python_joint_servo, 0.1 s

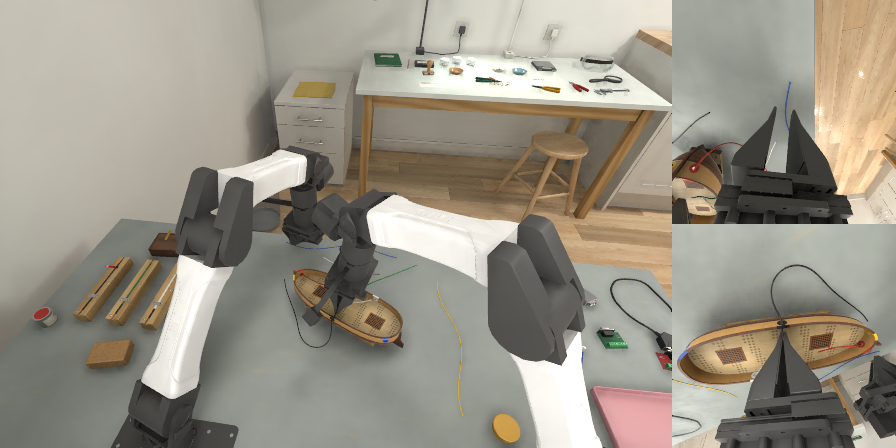R joints 51 32 77 62 91 68, 307 60 64, 12 12 -99, 29 95 15, 1. L joints 18 44 63 70 90 -93, 520 198 33, 4 -2 -100, 94 -35 4, 20. Camera -78 11 651, 73 10 -68, 14 -99 0
right.servo_j([0.883, 0.556, 1.337, 1.082, 1.587, 1.185])
right.gripper.move(0.001)
left.servo_j([0.308, 0.773, 1.104, 1.222, 1.563, -1.623])
left.gripper.move(0.020)

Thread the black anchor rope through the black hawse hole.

right.servo_j([0.880, 0.568, 1.317, 1.090, 1.586, 1.181])
right.gripper.move(0.000)
